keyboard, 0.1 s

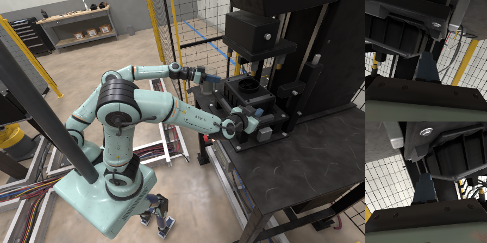R 233 457 484, 74 32 59, -59 -13 80, 0. L 119 457 761, 95 30 -9, 5 14 99, 0. Camera 628, -9 69 72, 99 14 0

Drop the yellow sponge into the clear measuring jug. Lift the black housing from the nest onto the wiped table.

R> d5 f2 w4 L> d6 f2 i1 l1
